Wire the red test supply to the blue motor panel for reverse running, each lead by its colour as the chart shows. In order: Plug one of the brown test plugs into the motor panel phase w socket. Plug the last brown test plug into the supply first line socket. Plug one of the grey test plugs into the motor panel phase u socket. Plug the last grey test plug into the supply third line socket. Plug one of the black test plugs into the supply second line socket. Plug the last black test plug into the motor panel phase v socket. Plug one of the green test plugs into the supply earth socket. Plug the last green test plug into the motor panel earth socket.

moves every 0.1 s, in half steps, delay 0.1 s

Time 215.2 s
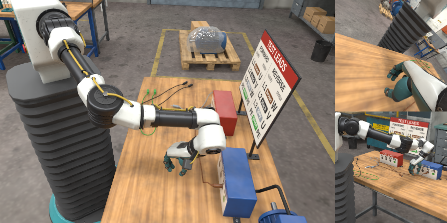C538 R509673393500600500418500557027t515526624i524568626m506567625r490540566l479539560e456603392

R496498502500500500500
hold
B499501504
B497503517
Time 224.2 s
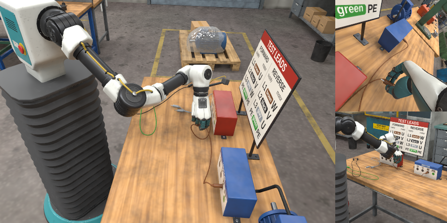C538 R538673458499598520507520402009t515534624i525557626m506558625r489543556l478542551e466624435

B540537486
B545541484
R500500500500502500500 B549545482
B551547481
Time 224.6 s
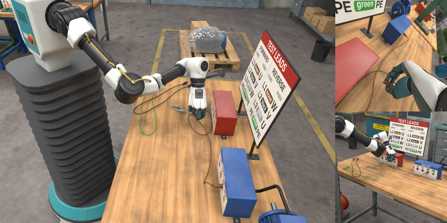C538 R536673476500598520503520402009t515534624i525557626m506558625r489543556l478542551e463624454

R500498498 B553548481
B551546482
Rt503513496 B549545482
B545541483
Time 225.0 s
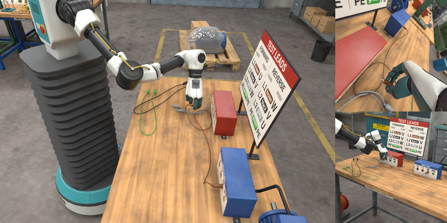C538 R535673496501598519497519402009t515534624i525558626m506558625r489543556l478542551e461624478

B539536486
B532530489
B525523491
B516514494
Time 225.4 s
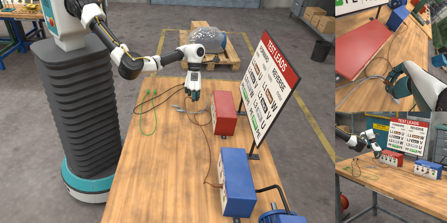C538 R535673510501598519493519402009t516534624i525558626m506558625r489543556l478542551e460624494

B508507497
hold
hold
hold
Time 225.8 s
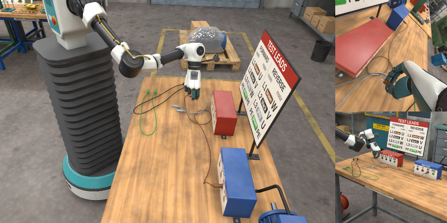C538 R535674510501598520493520402009t516534624i525558626m506558625r489543556l478542551e460624496

hold
hold
hold
hold
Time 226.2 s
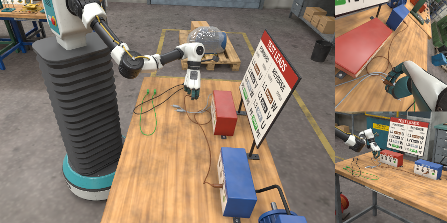C538 R535673511502598519493520402009t516534624i525558626m506558625r489543556l478542551e460624496

hold
R506504498
R516514496
R530526494
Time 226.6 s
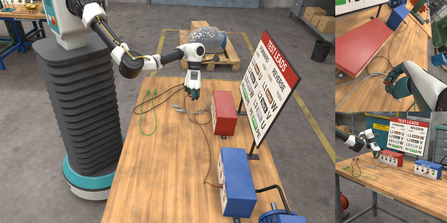C538 R536674510501598520493520402009t516534624i525558626m506558625r489543556l478542551e460625498

R538534492
R534530494
R522520496
R510506498500498498500
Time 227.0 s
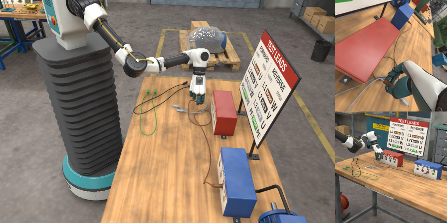C538 R542680509501598520493520402009t516534624i525558626m506558625r489543556l478542551e463630508

R502500498
hold
hold
hold
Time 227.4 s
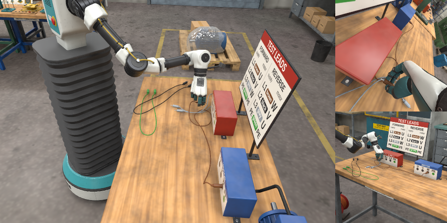C538 R543681509501598520494520402009t516534624i525558626m506558625r489543556l478542551e463630508

R510496502498498498500
R522496500498496498500
R528496500
R526496500
R520496500
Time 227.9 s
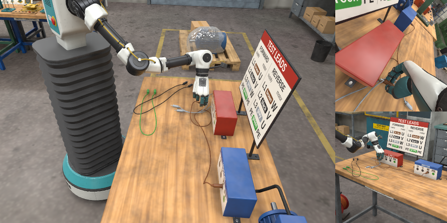C538 R547681508502598519496519402009t516534624i525558626m506558625r489543556l478542551e466630513

R516496500
R512496500
R508496500
R504496500t501513496m499496499
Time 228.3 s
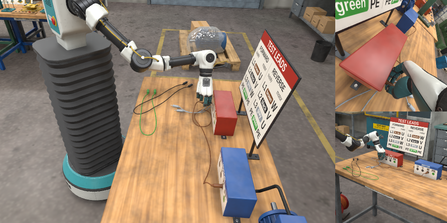C538 R551681508502598519496519402009t516534624i525558626m506558625r489543556l478542551e469629518

hold
hold
R498494502
hold
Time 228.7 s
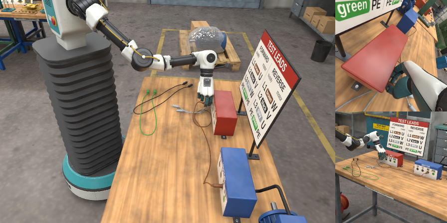C538 R551681508502598519496519402009t515534624i525558626m506558625r489543556l478542551e469629518

R500494502
R504496502
R508496504
R510494504
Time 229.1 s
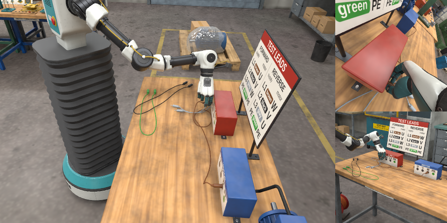C538 R551681508501598519496519402009t515534624i525558626m505559625r489543556l478542551e470628519

hold
R506494502
hold
hold
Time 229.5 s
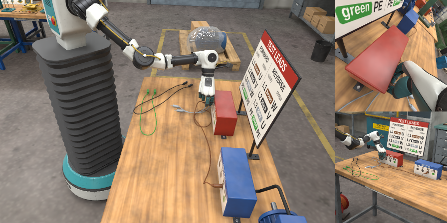C538 R553681508501598519495519402009t515534624i525558626m505559625r489543556l478542551e471628521

hold
R498496502t502506498i499496499m500498499
R496496500500502500500t499500500i500499500m500499500
R490498500t500498500i500502500m500502500
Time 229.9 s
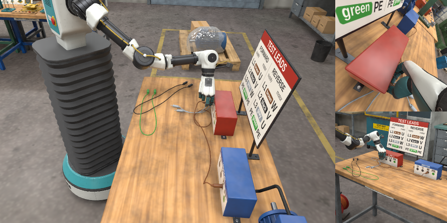C538 R552681508502598519495519402010t515533624i525559626m505559626r489543556l478542551e471628520

R484500502t500498500i500503500m500503500
R480504504500502502500
R480502504
R484500504i500501500r500499502l501498502
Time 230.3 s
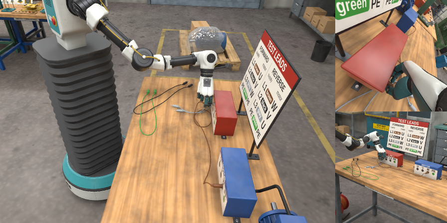C538 R550682509501598519494519402015t514532624i525562626m505562626r489543556l478542551e469629518

R490498502500502500500r500500504l501499503
Ri499500499m501500500r500499503l501499506
Rr500498506l500499505
Rl500499502
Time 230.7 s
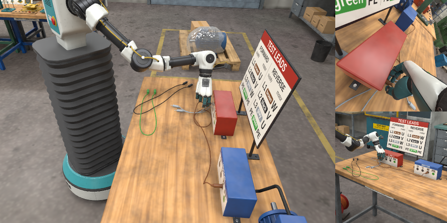C538 R549682509501598519493519402015t515532624i524562625m506562626r490541561l478540556e468629518

Rt500505500i500495500m500494500r500499505l501499503
Ri500496500l501500503
Rt500505500i500495500m500494499
Rt501500500i499500500m500494500
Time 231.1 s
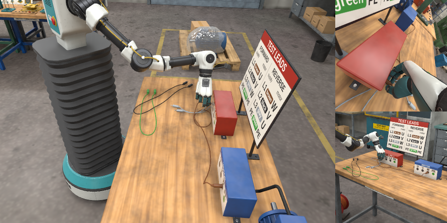C538 R549682509501598519493519402009t515534625i524559626m506557626r490540566l479539559e468629518

Rt501506498i499497499m500497499
Rt501514496i499494498m500495497r500501498l500500498
Rt502522493i499489497m499491495r500500497
Ri498489496l501500497
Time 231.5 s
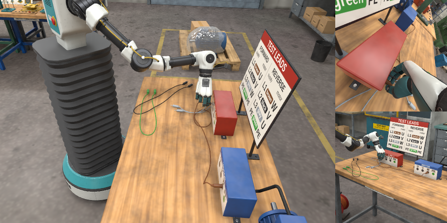C538 R549682509501598519493519402007t515535625i524559626m507555626r490540564l478539558e468629518

R500496500500502500500m499490495r500500497
R506494502500508500500t502521492r500500497l501501498
R512494504500512498500r500500497l501501498
R516492506500514498500r500500497l500500498
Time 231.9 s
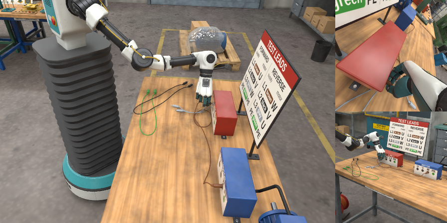C538 R550682509501598519489519403006t513535625i523558625m506555626r490540561l479540555e470628520

R518494506500514498500l500500498
R520492506500514498500r500501497l500500498
R520492506500512498500
R520492506500508496500t506520493r500501498l500501498
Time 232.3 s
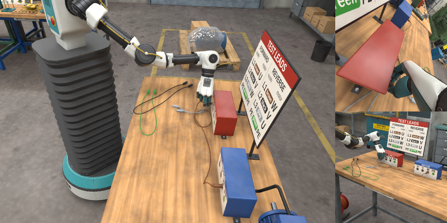C538 R552682509503598519480519404006t511536624i523558625m506556626r490541558l479540553e474626526

R516492504
R514490504500504496500
R514490504r500502499l500501499
R514490504
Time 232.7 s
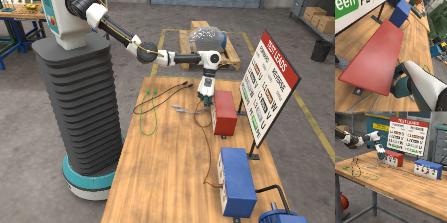C538 R552682509503598519477519405006t509537624i523558625m506557626r490542556l478541551e475624528

R510490502500496496500
R504492502500490496500
R498492502500484496500
R492494502500482496500
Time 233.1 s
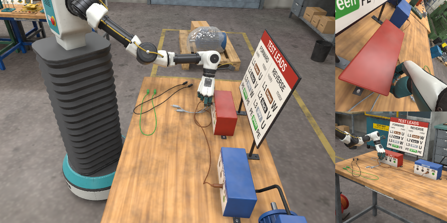C538 R552682509503598519481519404006t510537624i523558626m506557626r490543556l478542551e473626525

R490494502500486498500
hold
hold
hold
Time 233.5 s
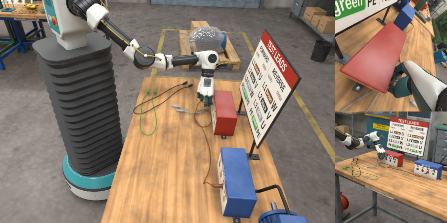C538 R551682509502598519488519403006t512536624i524559626m507556626r490543556l478542551e471628521

R494494502t504517494i499490497m499491496r500500501l500500501
R492490502t503506497i499498498m500499497r500498503l501499504
R488480502t503494500i500505500m500508499r500499505l501498506
R482466502500498500500t502490500i500508499m500510499r500499505l501498506
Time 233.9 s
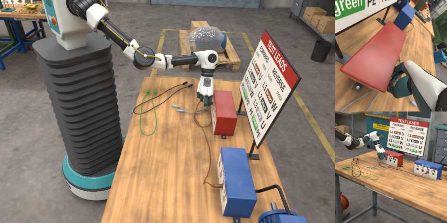C538 R551681509502598519487519403010t515536624i524562626m507559625r490541559l478541554e470628520

R474446512500486498500t501489501i500507500m499510501
R462440526498468500500t500494501i500504500m500505501r500500502l500499503
R458454548496444500500t500498500m500501500r500500502l500500502
R458478566496424502500i500499500
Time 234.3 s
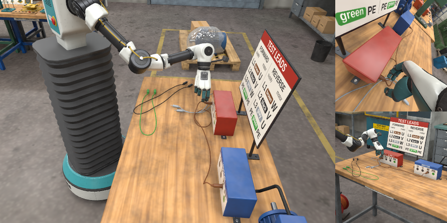C538 R545672513500598518505518402027t515526625i524568625m506568626r490541563l478539559e465629510

R460498580496412500500r500500502
R460500582496408500500
R460500582496408498500r500499501
R460498582496408496500r500499501
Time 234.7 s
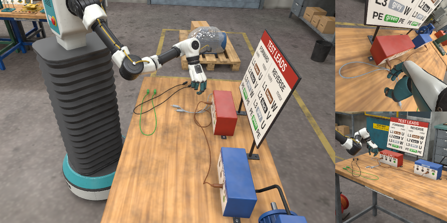C538 R538672528491599512558515420026t515526624i524567625m506568625r490541565l478539560e457633503

R460500582496408496500
R460500582498408496500
R460500582498408496500
R460500582500408494500
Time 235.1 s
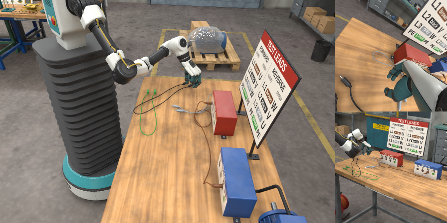C538 R531672542489599503593511466026t515526624i524567625m506568625r490540566l479539560e450635499

R458500582500408494500
R458500580502408494500
R458500582502408496500
R460500580502408496500
